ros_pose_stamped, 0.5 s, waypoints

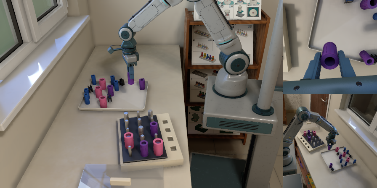R 544 51 180, 0 0 -100, 51 -86 0, 31. Base. Camera 152 1232 841, 24 -81 -53, -97 -25 -5
pose: {position: {x: 0.5442, y: 0.0512, z: 0.1796}, orientation: {x: 0.965, y: 0.263, z: 0.000, w: 0.002}}
gripper: {position: 0.0312}
base: {forward: 0.0000, left: 0.0000, turn_left: 0.000}

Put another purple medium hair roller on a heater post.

pose: {position: {x: 0.4682, y: 0.2314, z: 0.1801}, orientation: {x: 0.899, y: 0.439, z: -0.001, w: -0.002}}
gripper: {position: 0.0234}
base: {forward: -0.0001, left: 0.0000, turn_left: 0.000}
